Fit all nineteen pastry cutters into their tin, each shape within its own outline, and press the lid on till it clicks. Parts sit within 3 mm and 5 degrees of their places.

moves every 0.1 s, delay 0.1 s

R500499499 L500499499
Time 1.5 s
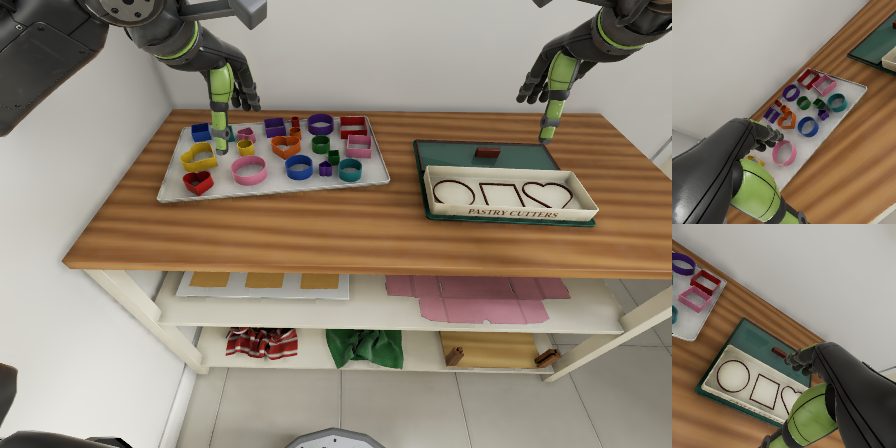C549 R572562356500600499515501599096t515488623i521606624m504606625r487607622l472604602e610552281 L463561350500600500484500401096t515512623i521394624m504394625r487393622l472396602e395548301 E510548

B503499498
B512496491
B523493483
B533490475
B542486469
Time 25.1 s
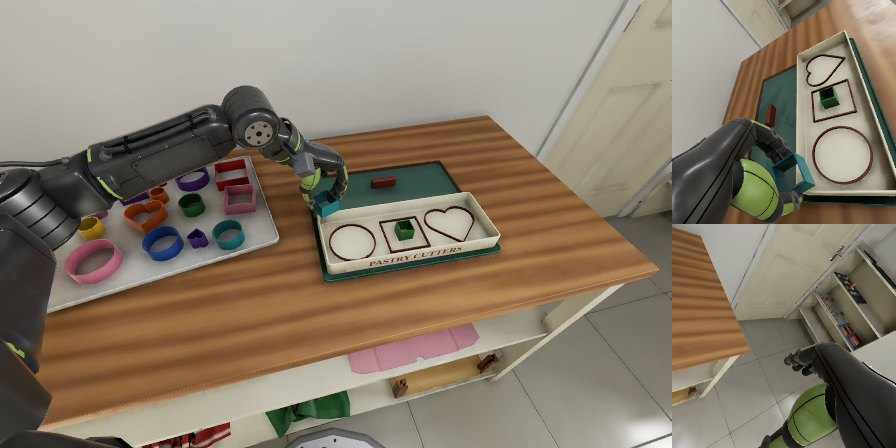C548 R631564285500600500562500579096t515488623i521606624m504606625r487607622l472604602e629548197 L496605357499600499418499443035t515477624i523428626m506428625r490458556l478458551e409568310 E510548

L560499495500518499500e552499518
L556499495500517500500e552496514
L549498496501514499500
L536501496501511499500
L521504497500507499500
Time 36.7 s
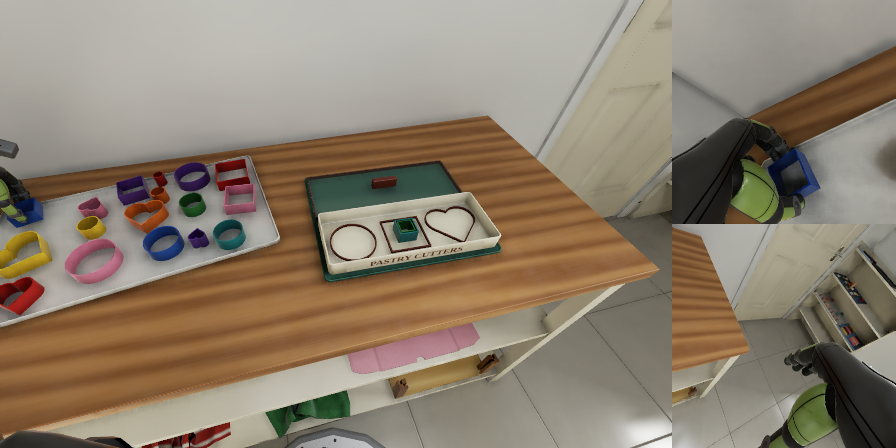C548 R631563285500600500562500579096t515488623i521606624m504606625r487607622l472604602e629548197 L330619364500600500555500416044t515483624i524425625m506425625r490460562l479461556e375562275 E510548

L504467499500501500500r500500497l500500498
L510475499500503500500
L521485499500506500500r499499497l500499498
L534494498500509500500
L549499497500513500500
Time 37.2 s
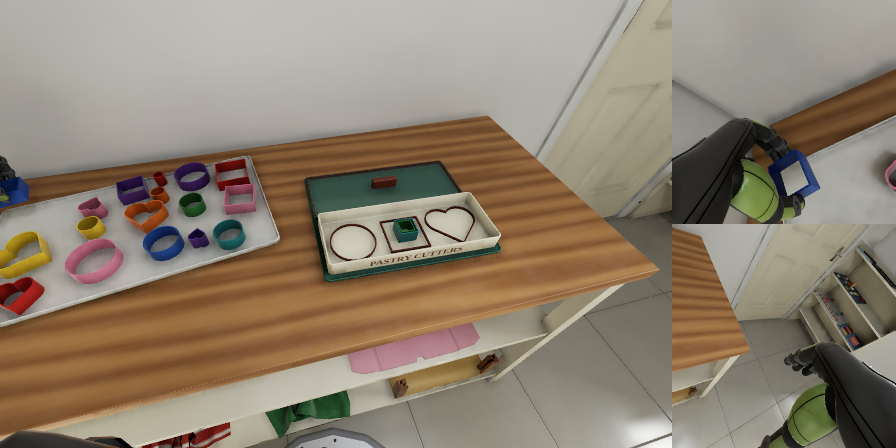C548 R631563285500600500562500579096t515488623i521606624m504606625r487607622l472604602e629548197 L334605364500600500551500414044t515483625i524425625m507425625r490459558l479460553e373558271 E510548

L559500496500516500500r500499499l500499499
L564499496499517499500
L565499497499517499500
L565500497500518499500t502486498r500498499l500499499
L564500497500518499500
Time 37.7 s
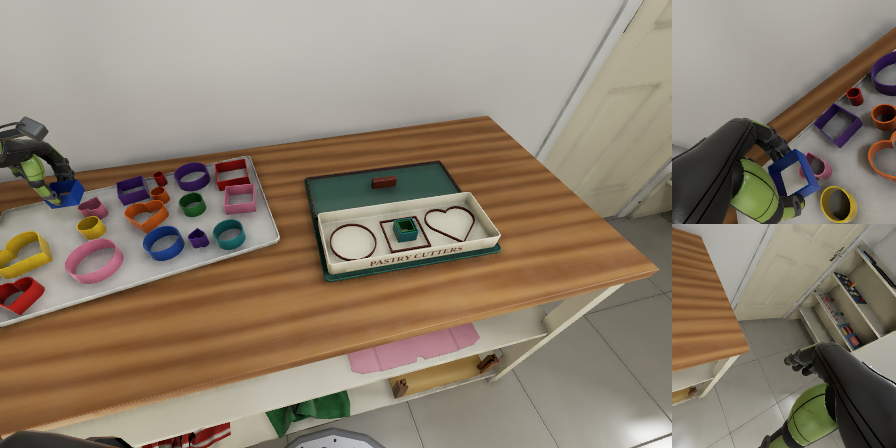C548 R631563285500600500562500579096t515488623i521606624m504606625r487607622l472604602e629548197 L365605362499600500524500403044t515483625i524425625m507425625r490458556l478459551e370556263 E510548

L564500497500517499500
L564500497500517499500
L564499497500518499500
L564499497499518500500e505505516
Re501501501 L563500496499517500500e506506520
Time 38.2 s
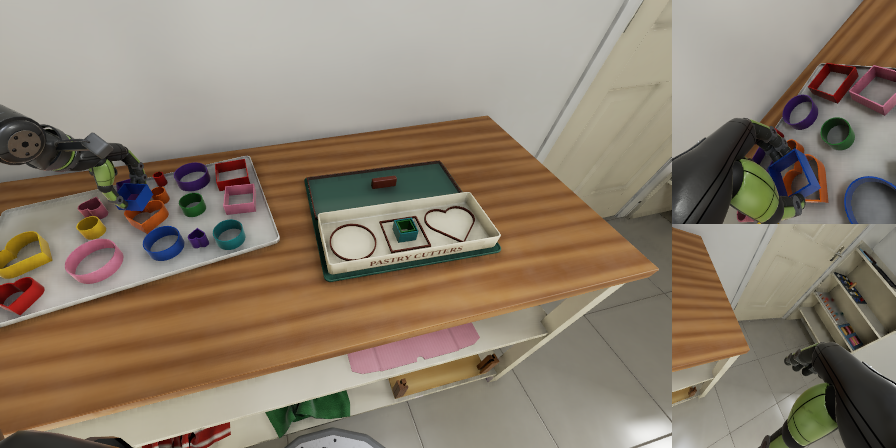C548 R631563285500600500562500579096t515488623i521606624m504606625r487607622l472604602e629548197 L400605361500600501491501400044t516483625i524425625m507425625r490457556l478458550e371557265 E510548

L563500497500517499500e509506523
L563500496500517499500
L563498496500517499500
L563499496500517499500
L563500497500517500500
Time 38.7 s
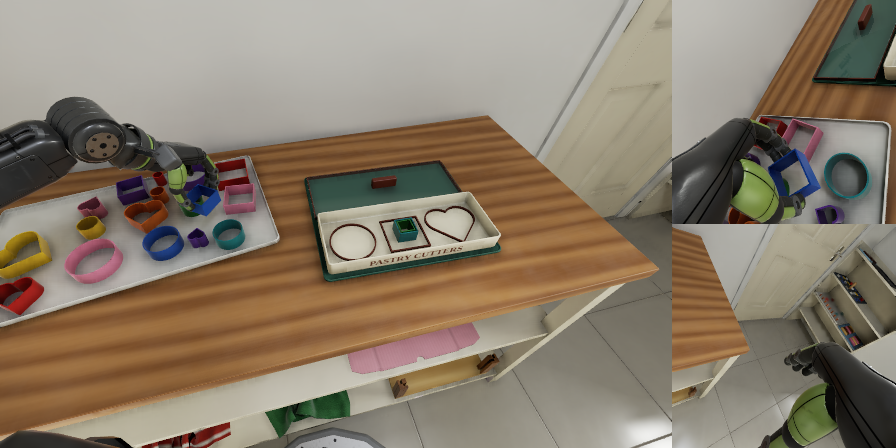C548 R631563285500600500562500579096t515488623i521606624m504606625r487607622l472604602e629548197 L435605359500600500459500409044t516483625i524425625m507425625r490457556l478458550e376561278 E510548

L563500497500517500500
L563499497500517499500
L562499497500517499500
L562499496500517500500e536504533
L562500496500517500500
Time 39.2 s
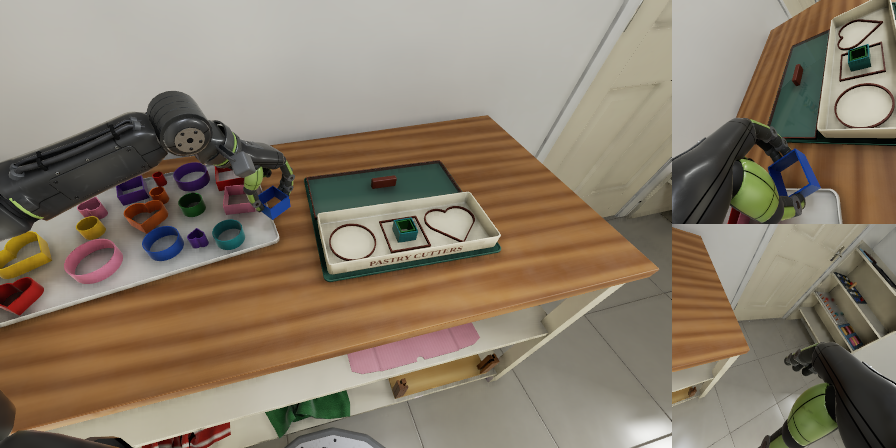C548 R631563285500600500562500579096t515488623i521606624m504606625r487607622l472604602e629548197 L471605358500600500431500427044t516483625i524425625m507425625r490457556l478458550e391567298 E510548

L562499496500517499500
L562500496500517499500
L562499496501517499500
L562499496501517499500t500486497i500507499m499506499
L560499496500517500500e554497517
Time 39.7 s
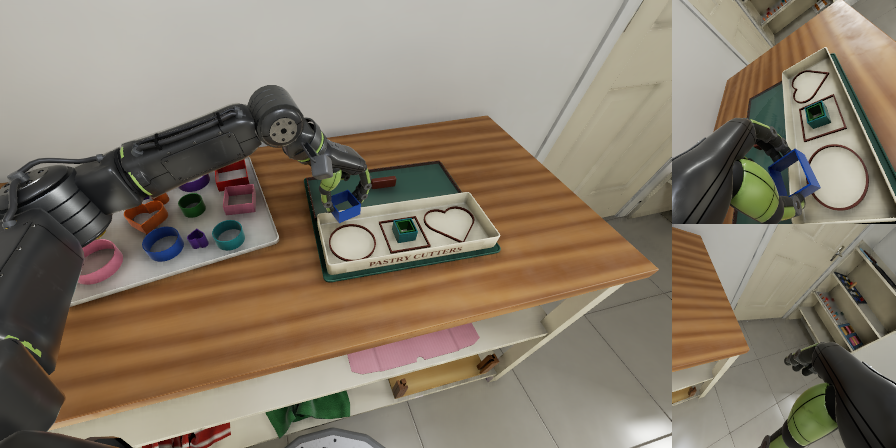C548 R631564285500600500562500579096t515488623i521606624m504606625r487607622l472604602e629548197 L506605356500600500411500454044t516483625i524425625m507425625r490457556l478458550e416570314 E510548

L553499496500515500500
L544499497501512499500
L529502498501508499500
L515506498500505499500
L505509499
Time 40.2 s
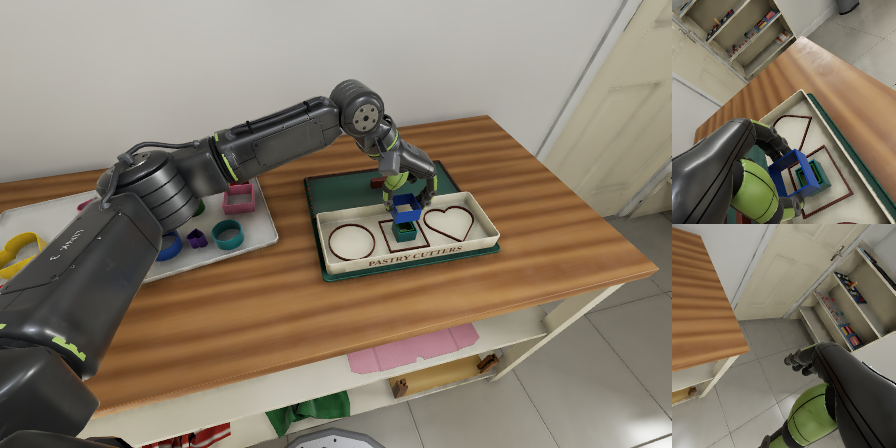C548 R631564285500600500562500579096t515488623i521606624m504606625r487607622l472604602e628548197 L532605355499600500402499478043t515483624i524425625m506425625r490457556l478458550e441569320 E510548

L501510499
L499509499
L499506499
hold
hold
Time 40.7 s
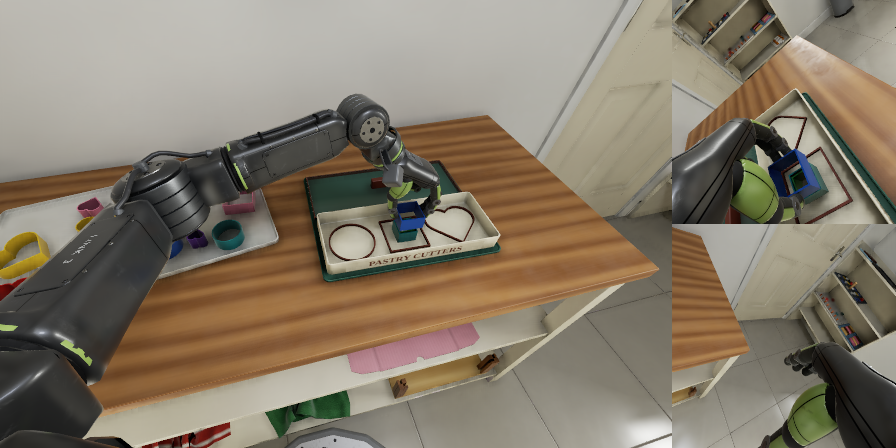C548 R631563285500600500561500579096t515488623i521606624m504606625r487607622l472604602e629548197 L534611354500600500402500480043t515483624i524425625m506425625r490457556l478458550e443572319 E510548

hold
hold
hold
L497499499
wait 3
L499500499
L499502498501499500500t502486498i499507499
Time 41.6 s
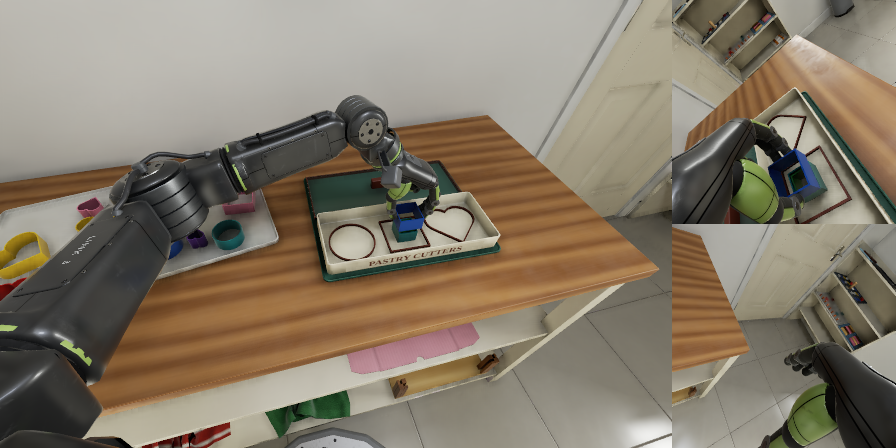C548 R631564285500600500562500579096t515488623i521606624m504606625r487607622l472604602e629548197 L534611354500600500402500480043t515483624i524425625m506425625r490457556l478458550e442572319 E510548

L499504498
L499504498
L499504499
L499505500
L499505500
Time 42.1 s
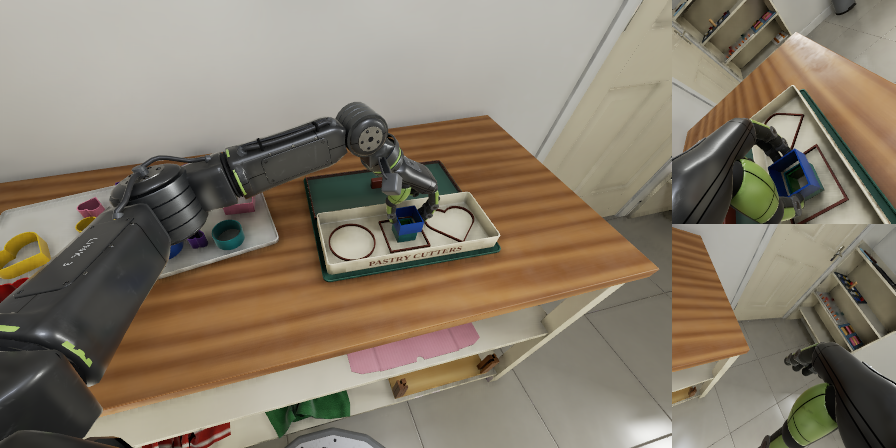C548 R631564285500600500562500579096t515488623i521606624m504606625r487607622l472604602e629548197 L534613354500600500402500479043t515483624i524425625m506425625r490457556l478458550e442573319 E510548

L499504499
L499504499
L499504499
L499504499
L499504499
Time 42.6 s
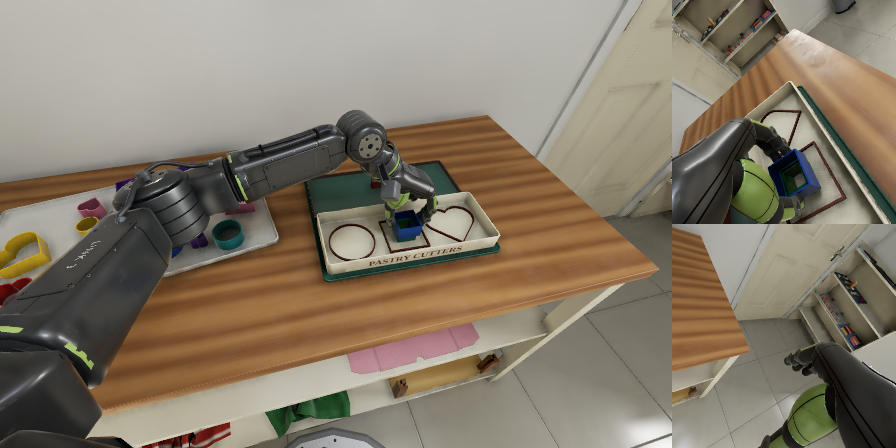C548 R631564285500600500562500579096t515488623i521606624m504606625r487607622l472604602e629548197 L534617354500600500402500479043t515483624i524425625m506425625r490457556l478458550e442575318 E510548

L499504499
L499504499
L499505499
L499505499
L499503500
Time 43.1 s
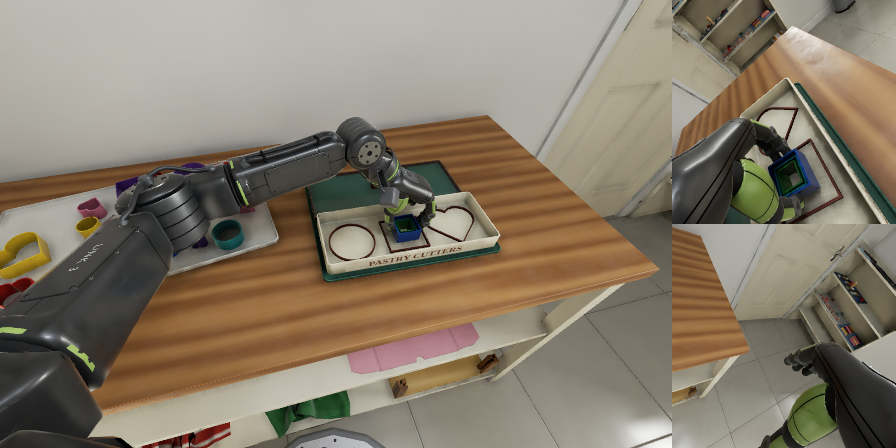C548 R631564285500600500562500579096t515488623i521606624m504606625r487607622l472604602e629548197 L534619354500600500402500479043t515483624i524425625m506425625r490457556l478458550e442576318 E510548

L499501500
hold
hold
hold
Lt500492499i499504499m500503499
Lt500499500i500501500m500501500
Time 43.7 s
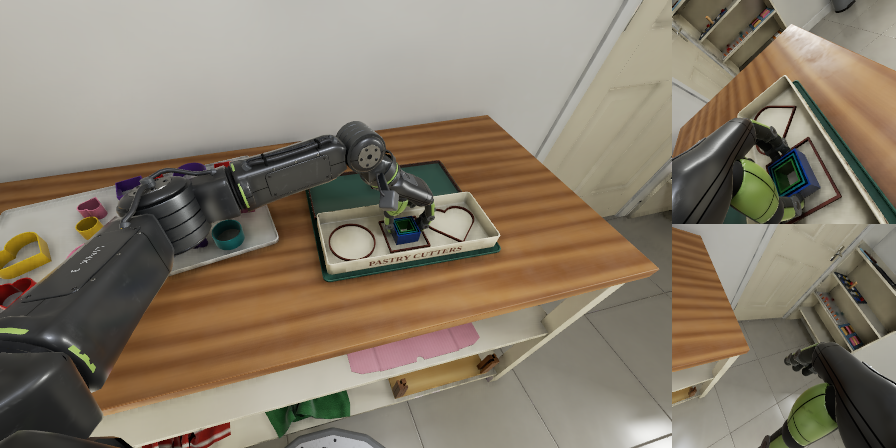C548 R631564285500600500562500579096t515488623i521606624m504606625r487607622l472604602e629548197 L534621354500600500402500479044t515483624i524425625m506425625r490457556l478458550e442577318 E510548

Lt500502500i500498500m500498500
Lt500504500i500496500m500496500
Lt500505500i500493500m500493500r500501502l500501501
Lt500504500m500495500r500502504l500501503
Lt500501500i500497500r500504505l501502506
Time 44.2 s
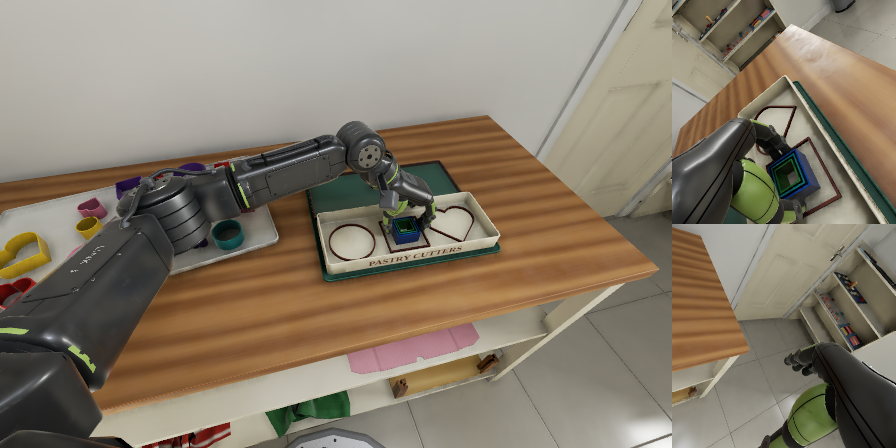C548 R631564285500600500562500579096t515488623i521606624m504606625r487607622l472604602e629548197 L534621354500600500402500479055t515488624i524419626m506419625r490457557l478459551e442577318 E510548

Lr500502506l501501504
L499497499r500500504
L499492499r500499503l500500502
L499484499r500500502e500489503
L499475500r500500502
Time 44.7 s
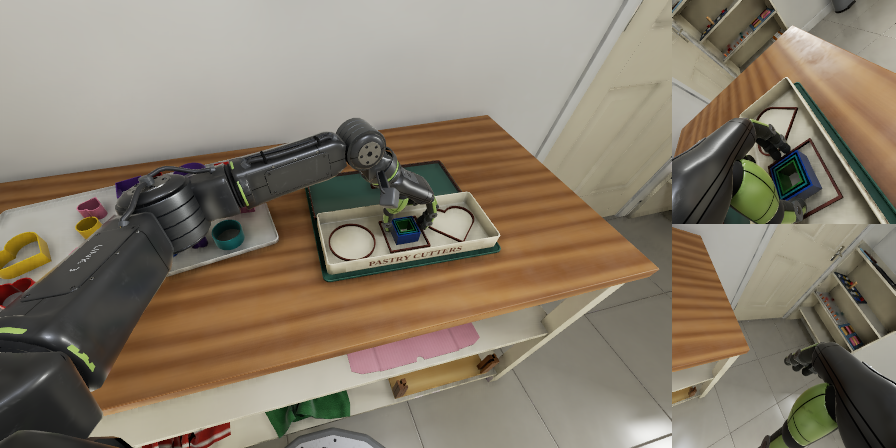C548 R631564285500600500562500579096t515488623i521606624m504606625r487607622l472604602e629548197 L534619354500600500402500479056t515489624i524417626m506418625r490459564l478460557e442576318 E510548

L498472500500499500500t500505500i500495500m500495500r500500502l500500502
L497477499
L490483501500497500500
L479491504500493500500t500502500l501501501
L465497506500489500500
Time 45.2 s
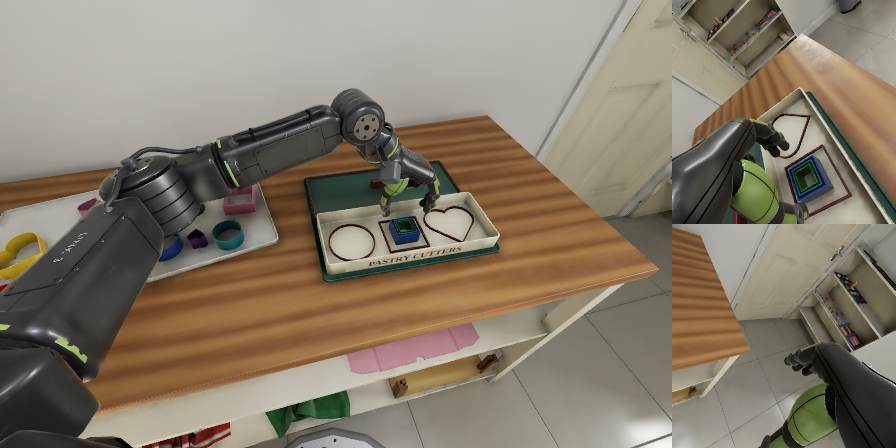C548 R631564285500600500562500579096t515488623i521606624m504606625r487607622l472604602e628548197 L531607355500600501403500475065t515493624i524413626m506413625r490460566l478460559e440570319 E510548

L452499508499484500500
L443499510499481500500e452498489
L439499511500479500500e451496486
L438499512500479500500e454496483
L438500512500479500500e457497480
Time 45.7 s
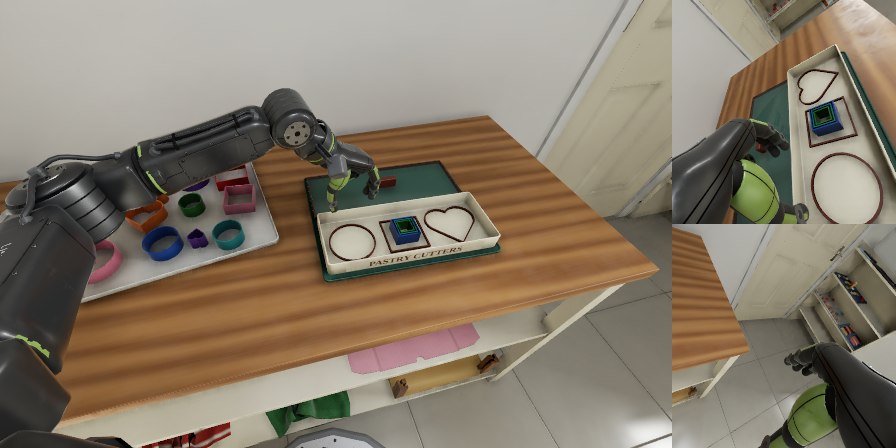C548 R631563285500600500562500579096t515488623i521606624m504606625r487607622l472604602e629548197 L503607360500600500417500444066t515494624i524413626m506413625r490460566l479461560e417569314 E510548

L438499512500479500500e460496478
L438499512500479500500e463495477
L438499512500479501500
L437499512499479501500
L438499512499479500500
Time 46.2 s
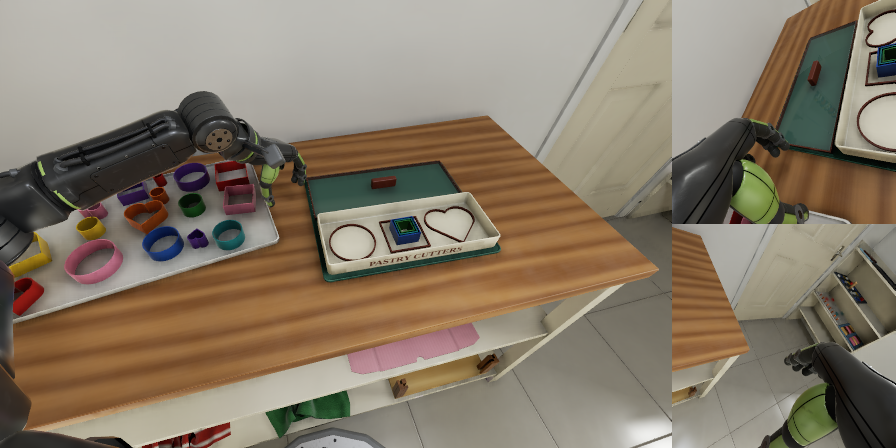C548 R631564285500600500562500579096t515488623i521606624m504606625r487607622l472604602e629548197 L469607367500600500447500415066t515494624i524413626m506413625r490460566l479461560e396567302 E510548

L438499512500479500500
L438500512500479501500
L438499512500479501500
L438499513500479500500e486492484
L438500512500479500500
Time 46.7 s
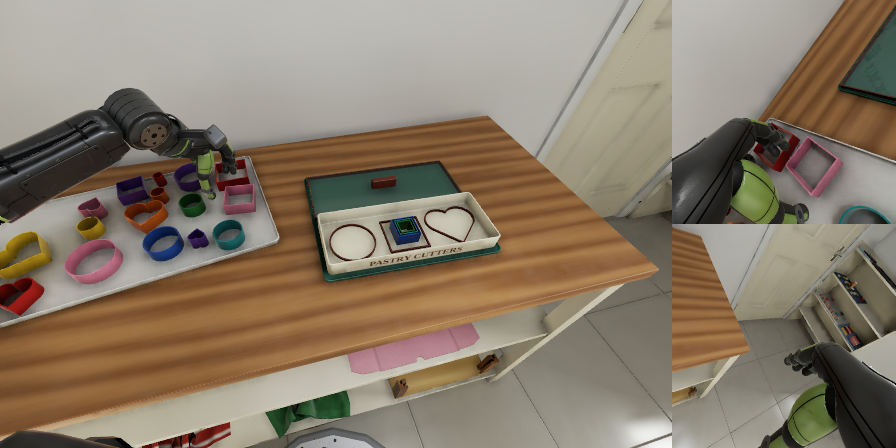C548 R631564285500600500562500579096t515488623i521606624m504606625r487607622l472604602e629548197 L434607373500600500484500401066t515494624i524413626m506413625r490460566l479461560e384565289 E510548

L438499512501479501500
L438499512500479501500
L439499513500479500500
L438500513500479500500
L442500512500480501500
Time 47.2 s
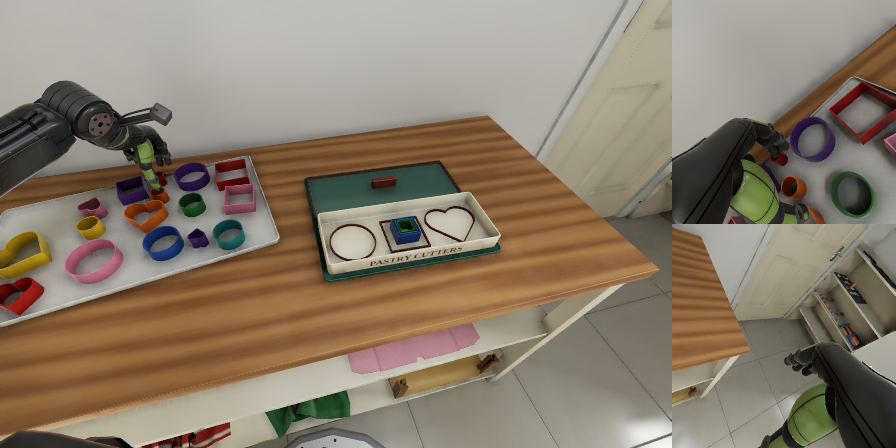C548 R631563285500600500562500579096t515488623i521606624m504606625r487607622l472604602e629548197 L400607380501600500525500403066t515494624i524413626m506413625r490460566l479461560e380563284 E510548

L450499510501483501500
L462500508501487501500e503498505
L476503505500491501500e503498504
L489506502
L496510500500499500500
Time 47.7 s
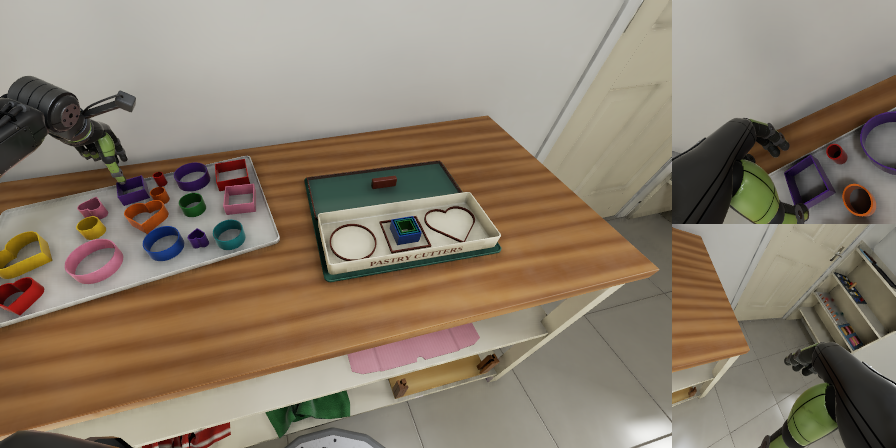C548 R631563285500600500562500579096t515488623i521606624m504606625r487607622l472604602e629548197 L379608384500600500549500413066t515494624i524413626m506413625r490460566l479461560e381562286 E510548

L499510500
L501507500
L501503500
hold
L500500499
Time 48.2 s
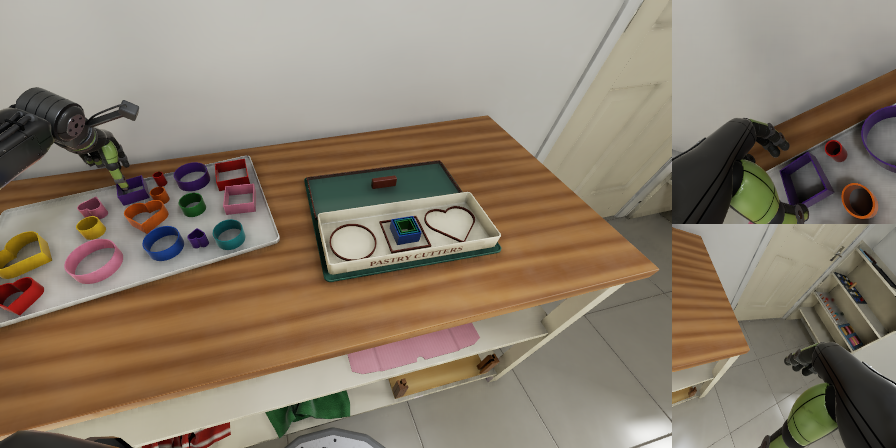C548 R631563285500600500562500579096t515488623i521606624m504606625r487607622l472604602e629548197 L378612384500600500549500413066t515494624i524413626m506413625r490460566l479461560e381564286 E510548

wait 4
L501499500
hold
hold
hold
L500502500
L499505500
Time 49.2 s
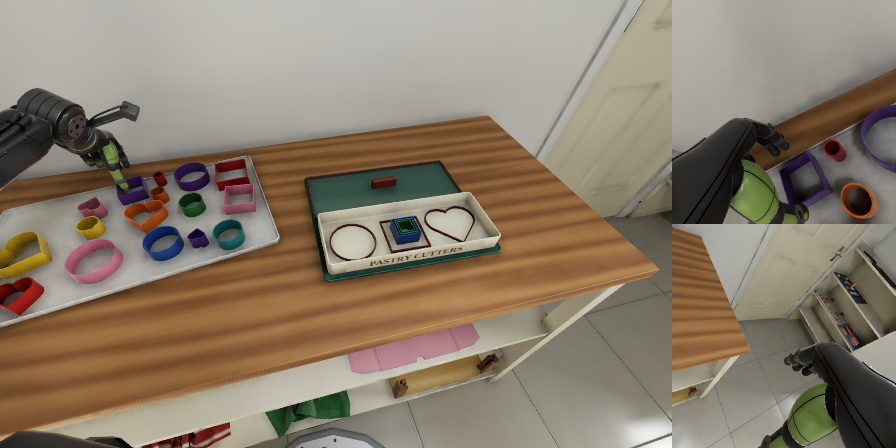C548 R631563285500600500562500579096t515488623i521606624m504606625r487607622l472604602e629548197 L378613384500600500549500413066t515494624i524413626m506413625r490460566l479461560e381564286 E510548

L499510499
L499514499
L499515499
L500514500
L500509500
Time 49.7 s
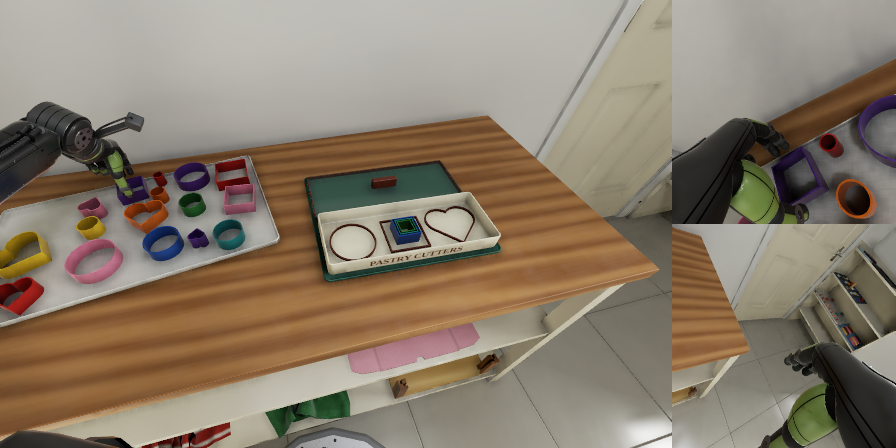C548 R631563285500600500562500579096t515488623i521606624m504606625r487607622l472604602e629548197 L378619384500600500549500413066t515494624i524413626m506413625r490460566l479461560e382566286 E510548

L500505499t500494500i500505500m500505500
L500502499i500510500
Lt500494500i500504500m500505500
Lt500495500i500505500m500505500
Lt500500501i500501500m500502500
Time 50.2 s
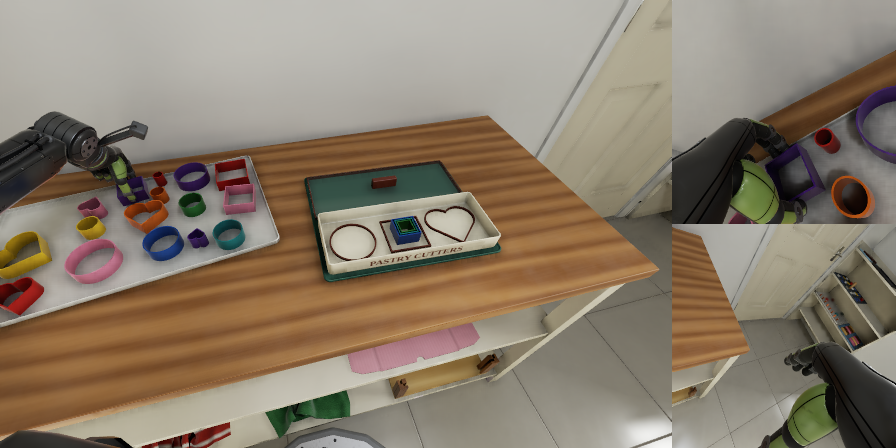C548 R631563285500600500562500579096t515488623i521606624m504606625r487607622l472604602e629548197 L378622384500600500549500413056t515489624i524419626m506418625r490460566l479461560e382567286 E510548

Lt500496500i500503500r500500499l500500499
Lt501490499i499505499m500503499r500500497l500500497
Lt501486498i499506499m500505498
L500498500r500500497l501500497
L500492500t500487499i500508499m500507499r500500497
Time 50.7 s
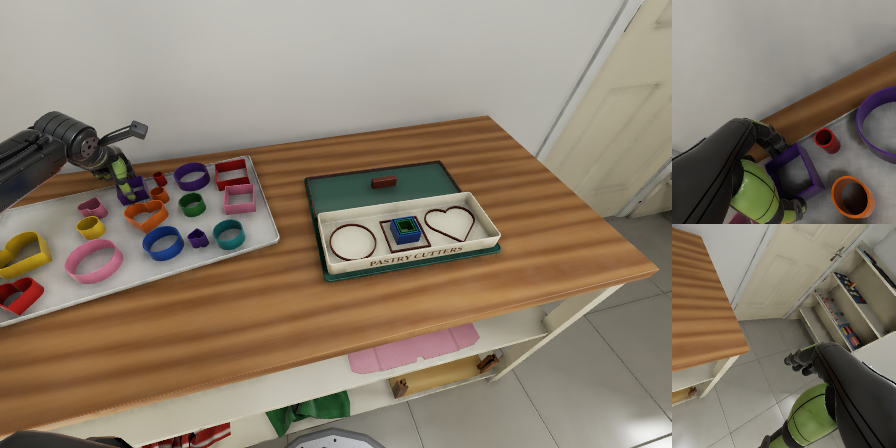C548 R631563285500600500562500579096t515488623i521606624m504606625r487607622l472604602e629548197 L378622384500600500549500413053t515487624i523420625m506419625r490460563l479461557e382567286 E510548

L500485500r500500497l501499498
L500474499r500500497l500500498
L501465499
L503467499t501486498m500506499r500500497l500500498
L508474498500502501500
